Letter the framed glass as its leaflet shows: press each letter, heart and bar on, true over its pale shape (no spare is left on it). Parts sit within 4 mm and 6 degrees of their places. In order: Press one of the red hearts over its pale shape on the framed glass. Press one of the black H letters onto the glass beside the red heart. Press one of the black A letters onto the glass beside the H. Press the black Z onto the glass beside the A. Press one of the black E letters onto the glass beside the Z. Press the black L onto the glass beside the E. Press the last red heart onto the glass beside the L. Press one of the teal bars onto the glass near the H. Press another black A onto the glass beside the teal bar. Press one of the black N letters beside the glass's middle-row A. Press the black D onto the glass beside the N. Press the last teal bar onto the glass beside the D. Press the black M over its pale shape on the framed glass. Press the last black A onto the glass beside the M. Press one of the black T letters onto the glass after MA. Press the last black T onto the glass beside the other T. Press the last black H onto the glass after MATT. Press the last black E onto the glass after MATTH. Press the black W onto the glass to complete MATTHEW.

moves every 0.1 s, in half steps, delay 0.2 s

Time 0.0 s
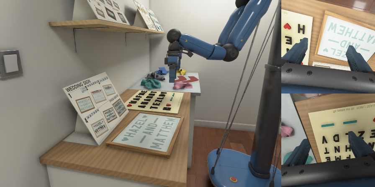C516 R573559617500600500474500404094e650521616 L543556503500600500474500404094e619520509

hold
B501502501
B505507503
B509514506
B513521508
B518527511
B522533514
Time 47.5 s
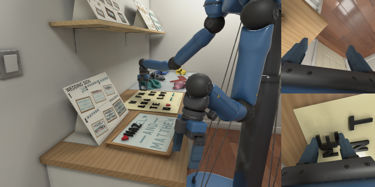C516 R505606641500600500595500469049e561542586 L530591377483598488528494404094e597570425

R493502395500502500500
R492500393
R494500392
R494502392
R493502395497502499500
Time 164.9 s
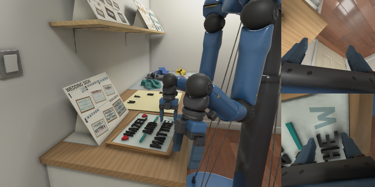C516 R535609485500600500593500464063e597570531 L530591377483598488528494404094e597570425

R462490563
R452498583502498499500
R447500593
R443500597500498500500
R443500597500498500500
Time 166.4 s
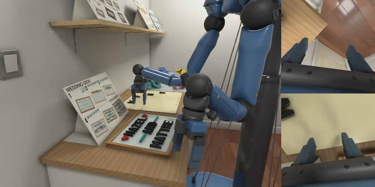C516 R494606555501600500595499468063e573564543 L530591377483598488528494404094e597570425

R451506581
R463506561
R477506539
R490502520502498499500
R496500506
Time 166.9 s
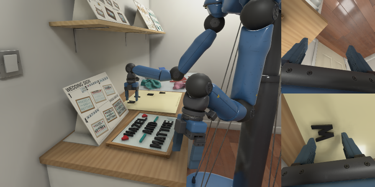C516 R482607576501600499595499469063e558555553 L530591377483598488528494404094e597570425

hold
hold
hold
hold
R500510500501502502500
R500520500
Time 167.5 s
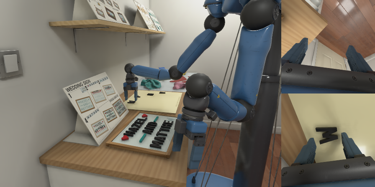C516 R481608578501600500595499470063e556554554 L530591377483598488528494404094e597570425

R500520500499500503500
R500514500499500503476
R501508502500500500500
hold
R500500500
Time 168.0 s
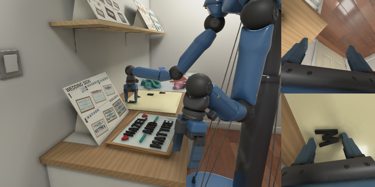C516 R481612578499600500595501469063e557555554 L530591377483598488528494404094e597570425

hold
hold
hold
hold
R503486495
R507474489
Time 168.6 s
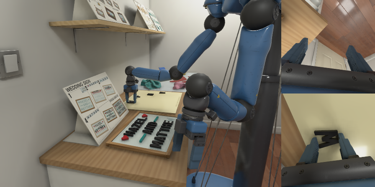C516 R481612578500600500595500469049e557554554 L530591377483598488528494404094e597570425

R516472478
R526476464
R541484444500502500500
R553496426
R559500417499502498500
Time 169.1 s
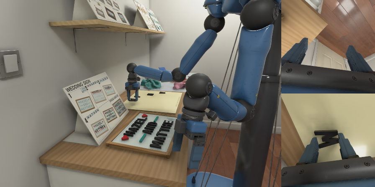C516 R485606571499600500595501469049e561557551 L530591377483598488528494404094e597570425

R560500415499502498500
R561500417
R561502417500502500500
R560502415
R560500415497502499500
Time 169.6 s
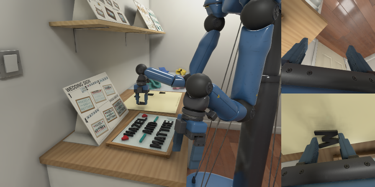C516 R501606549499600501594501467049e577566542 L530591377483598488528494404094e597570425

R560500415
R559502415499502498500
R559502415500502500500
R560500415498502501500
R560500415497502499500
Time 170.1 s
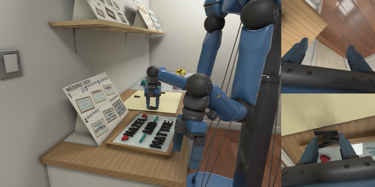C516 R518606525499600501594501465049e593570536 L530591377483598488528494404094e597570425

R560502415499502498500
R555504419499502498500
R550506429497502499500
R537508446
R524510463
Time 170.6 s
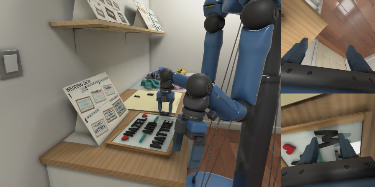C516 R534606502499600501593501464049e603571536 L530591377483598488528494404094e597570425

R513506481
hold
hold
hold
R500510500
R501520502500502500500
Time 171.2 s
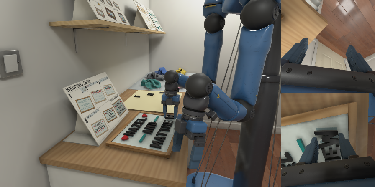C516 R539608496500600500593500463049e604571537 L530591377483598488528494404094e597570425

R501520502
R500514500
R500508500
hold
R500504500
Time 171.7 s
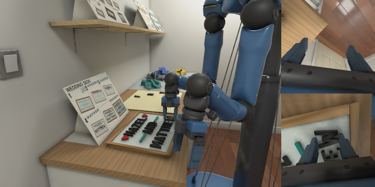C516 R539611496500600500593500462049e605571537 L530591377483598488528494404094e597570425

R500502500501500502514
R500500500
hold
hold
hold
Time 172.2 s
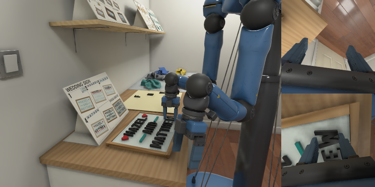C516 R539611496499600500593501462049e605571537 L530591377483598488528494404094e597570425

hold
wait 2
R500484500
R498472501
R490476508500504500500
R482484516498508501531
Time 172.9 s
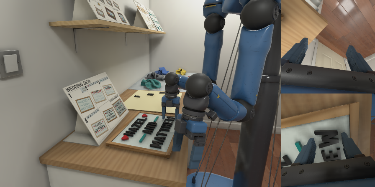C516 R539610496499600500593501462063e605571537 L530591377483598488528494404094e597570425

R470484529497514505500
R457480543496520508500
R453476555496524508500
R451474562497526509500
R452472566497526509500
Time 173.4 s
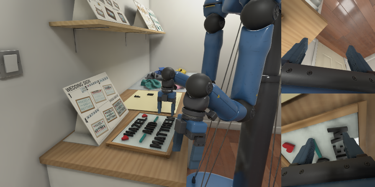C516 R532604502496600498588503453075e603571536 L530591377483598488528494404094e597570425

R457472569497526509500
R462472571499528511500
R466472574499528511500
R472474575499524511500
R478476568501522508500
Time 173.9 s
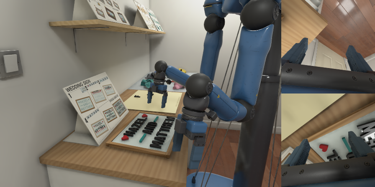C516 R520597521486599497573508432094e600571537 L530591377483598488528494404094e597570425

R485482551502516506500
R490488535501510504500
R497494516501506502500
R499498504
hold
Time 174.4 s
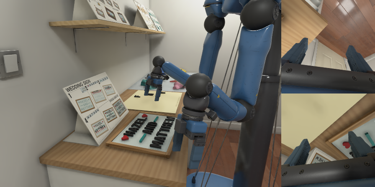C516 R514591537479598499559512420094e597570538 L530591377483598488528494404094e597570425

hold
hold
hold
hold
hold
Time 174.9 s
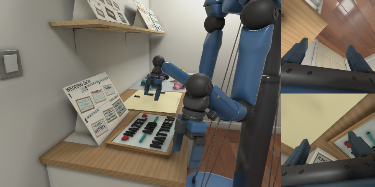C516 R514591538479598500558512419094e597570538 L530591377483598488528494404094e597570425

hold
hold
hold
hold
hold
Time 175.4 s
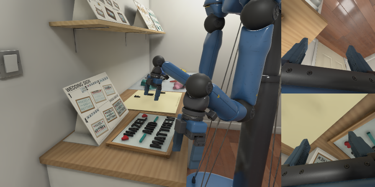C516 R514591538479598500558512419094e597570538 L530591377483598488528494404094e597570425

done
